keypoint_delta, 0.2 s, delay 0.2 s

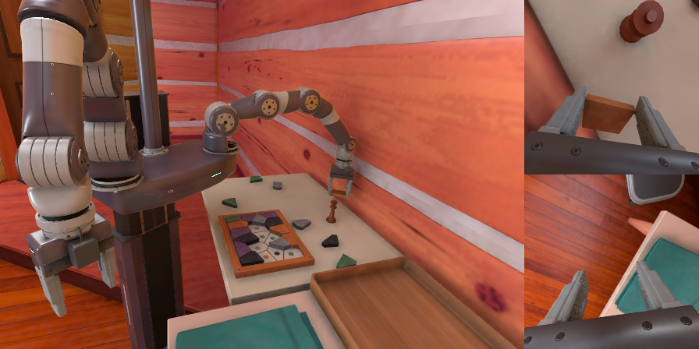R -267 362 350, -1 100 1, 60 0 80, 65. L 365 525 1117, -2 100 -7, -97 0 23, 67. Base. Camera 614, 2 38 93, 100 -5 0

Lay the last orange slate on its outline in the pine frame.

R499500500501500500501500500 L492438489509501507488501493 B500500500
